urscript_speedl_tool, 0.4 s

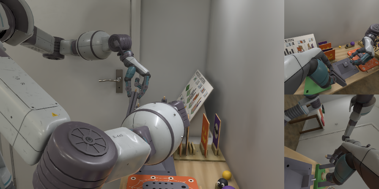R 30 428 1026, 16 66 73, -84 -30 45, 40, tips 21 28 153, 30 88 155, 5 88 155. L -23 341 1205, -18 90 -41, -98 -15 10, 9, tips 21 -37 153, 24 -78 154, 9 -55 79. Base. Camera 1414, 1 27 96, 100 -2 0

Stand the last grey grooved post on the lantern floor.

speedl(in_tool([0.000, 0.002, 0.001, 0.54, 0.02, 0.48]), a=5) # right
rq_move(170) # right
set_thumb([0.000, 0.000, 0.000]) # right
set_index([0.000, 0.000, 0.000]) # right
set_middle([0.000, 0.000, 0.000]) # right
speedl(in_tool([-0.169, 0.059, -0.109, 0.17, -0.41, 0.06]), a=5) # left
rq_move(255) # left
set_thumb([0.000, 0.000, 0.000]) # left
set_index([0.000, 0.000, 0.000]) # left
set_middle([0.000, 0.000, 0.000]) # left
set_base([0.000, 0.000, 0.000])
